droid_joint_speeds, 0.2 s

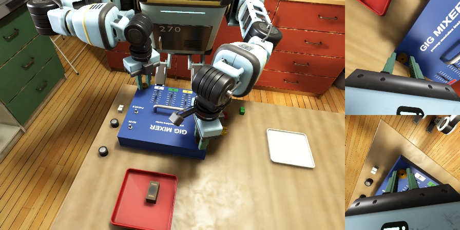R joints 129 36 -90 117 -83 92 -139, 437 -126 908, -1 -1 -100, -64 77 0, 23. L joints 122 3 -78 43 81 -98 143, 663 68 910, 0 -1 -100, -97 -24 1, 35. Torso joints 339. Base. Camera 1014 -5 1420, -65 -2 -76, -5 100 2

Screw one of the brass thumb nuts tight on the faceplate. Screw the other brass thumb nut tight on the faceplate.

[0.06, -0.02, -0.07, -0.01, 0.03, -0.02, 2.06, 1.00, 0.00, -0.04, 0.03, -0.07, -0.02, -0.03, -2.13, 0.99, -0.002, 0.000, 0.000, 0.00]
